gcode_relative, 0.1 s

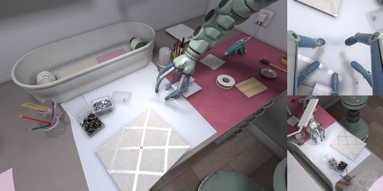R 515 -329 29, 43 32 -85, 37 -91 -16, 76, tips 0 -45 192, 42 -14 191, 26 35 192, -26 35 191, -41 -13 191. Camera 473 138 567, 19 -61 -77, -97 -25 -4

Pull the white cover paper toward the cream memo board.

G91 G1 X-5.7 Y7.6 Z1.1 A0.5 B-0.5 C0.7 S76.4
M100 (little) -1.1 0.0 0.7
